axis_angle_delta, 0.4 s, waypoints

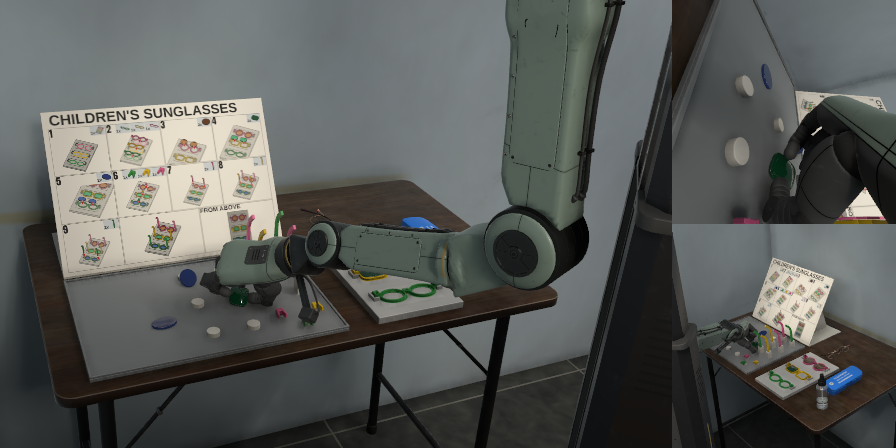R 516 -166 17, 33 -50 -80, 93 30 20, 14, tips 23 32 129, 23 78 131, 8 52 85, -13 48 75. Base. Camera 8 897 722, 27 -86 -43, -94 -33 6

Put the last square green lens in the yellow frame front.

position: 1.1 1.1 1.9; rotation: -0.28 -0.94 -0.21 0.1; gripper: 1.1; thumb: -0.1 0.1 -0.2; index: 0.0 -0.4 -0.2; middle: 0.0 0.0 -0.5; ring: 0.0 0.1 -0.3
base: 0.0 0.0 0.0
